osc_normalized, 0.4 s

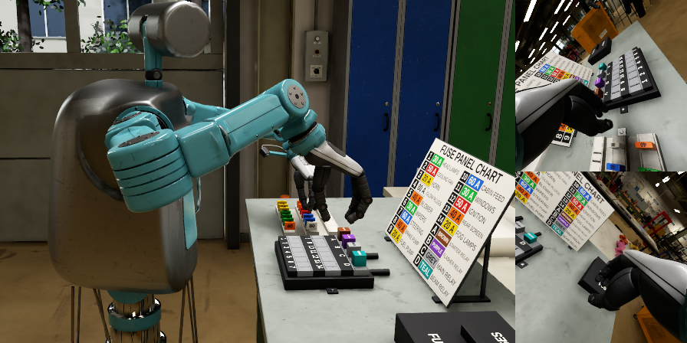R 417 -327 245, 0 0 -100, 100 1 0, 27, tips 15 26 124, 21 68 126, 4 68 125. L 443 196 100, 4 -12 -99, -47 87 -13, 15, tips 15 -32 124, 21 -62 126, 5 -62 125. Base. Camera 219 -1284 559, 6 97 -24, 100 -6 1

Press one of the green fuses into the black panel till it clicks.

[0.000, 0.000, 0.000, 0.000, 0.000, 0.000, 0.44, 0.000, 0.000, 0.000, 0.000, 0.000, 0.000, 0.000, 0.000, 0.000, -0.096, 0.138, -0.024, -0.031, -0.043, -0.432, 0.68, 0.000, 0.000, 0.000, 0.000, 0.000, 0.000, 0.000, 0.000, 0.000, 0.000, 0.000, 0.000]
